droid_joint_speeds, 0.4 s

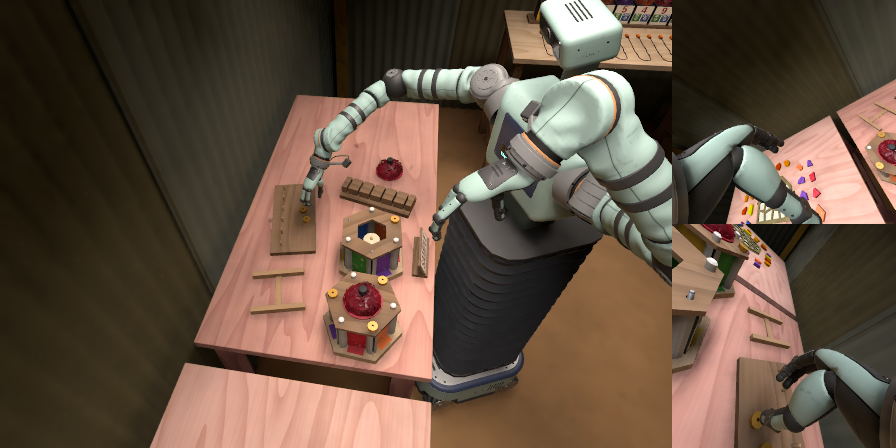R joints 53 60 -65 79 97 -44 3, 553 -277 1002, -1 1 -100, 82 57 0, 37, tips 12 14 105, 20 64 105, 6 64 105. L joints 119 86 -68 86 141 -123 72, 421 342 1529, 0 0 -100, -100 0 0, 81, tips 13 10 103, 18 -89 104, 3 -90 105. Torso joints 409. Base. Camera 684 683 1987, -13 -64 -76, -97 24 -3

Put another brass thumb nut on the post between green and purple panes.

[-0.14, -0.54, 0.24, -1.03, 0.47, -0.02, -1.10, 0.54, 0.000, 0.000, 0.000, 0.000, 0.000, 0.000, 0.000, 0.000, 0.000, 0.00, 0.01, 0.00, 0.01, 0.00, 0.00, 0.01, 0.00, 0.000, 0.000, 0.000, 0.000, 0.000, 0.000, 0.000, 0.000, 0.000, 0.000, 0.000, 0.000, 0.000]
